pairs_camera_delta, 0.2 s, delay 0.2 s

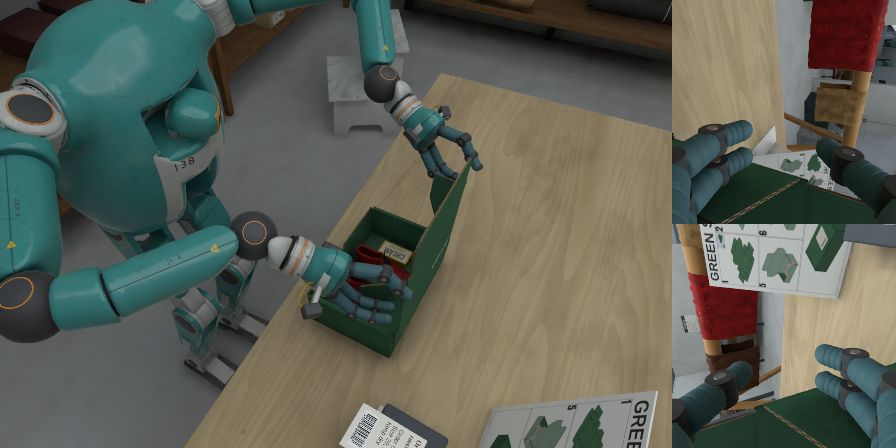R 87 119 748, 89 44 15, -39 53 75, 47, tips 0 -33 146, 12 31 147, -12 31 147. L 243 -97 927, 66 74 -12, 28 -39 -88, 48, tips 0 33 146, 12 -32 147, -12 -32 147. Base. Camera 1674, -1 -66 -75

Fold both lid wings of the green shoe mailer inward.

R: position x=+12 y=-20 z=+6 rotation rx=+0.1 ry=-0.1 rz=+0.1 grip=+42 thumb thumb_x=+0 thumb_y=-20 thumb_z=+0 index index_x=+0 index_y=+21 index_z=+0 middle middle_x=+0 middle_y=+23 middle_z=-1 | L: position x=-11 y=+8 z=-16 rotation rx=+0.1 ry=-0.3 rz=-0.1 grip=+40 thumb thumb_x=+0 thumb_y=+20 thumb_z=+0 index index_x=+0 index_y=-20 index_z=+0 middle middle_x=+0 middle_y=-21 middle_z=+0 | base forward=+0 left=+0 turn_left=+0.0
